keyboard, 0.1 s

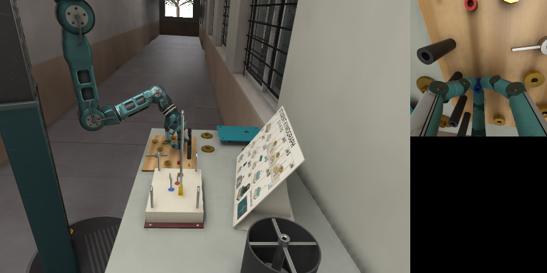R -81 547 1014, 17 98 9, -84 9 53, 9, tips 0 -13 152, 11 6 152, -11 6 152. Base. Camera 586, 3 44 90, 100 -6 0

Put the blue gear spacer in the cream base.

> r11 s2 x9
